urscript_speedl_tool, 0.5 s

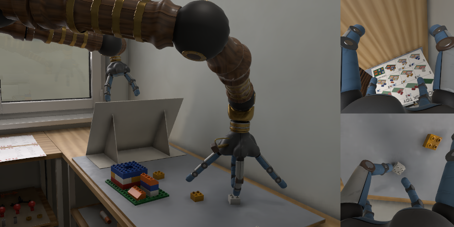R 214 401 971, -1 100 0, 9 0 100, 40, tips 0 -30 179, 146 0 157, 0 30 178, -145 0 159. L -251 216 1735, 20 97 -14, 59 -1 81, 195, tips 0 110 179, 110 0 179, 0 -110 179, -110 0 179. Base. Camera 469, 0 18 98, 100 -2 0

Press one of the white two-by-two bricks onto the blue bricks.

speedl(in_tool([0.000, 0.000, 0.012, 0.00, 0.00, -0.02]), a=5) # right
rq_move(202) # right
set_thumb([0.000, 0.000, 0.000]) # right
set_index([0.000, 0.000, 0.000]) # right
set_middle([0.000, 0.000, 0.000]) # right
set_ring([0.000, 0.000, 0.000]) # right
speedl(in_tool([0.001, 0.000, 0.000, 0.00, 0.00, 0.00]), a=5) # left
rq_move(0) # left
set_thumb([0.000, 0.000, 0.000]) # left
set_index([0.000, 0.000, 0.000]) # left
set_middle([0.000, 0.000, 0.000]) # left
set_ring([0.000, 0.000, 0.000]) # left
set_base([0.000, 0.000, 0.000])
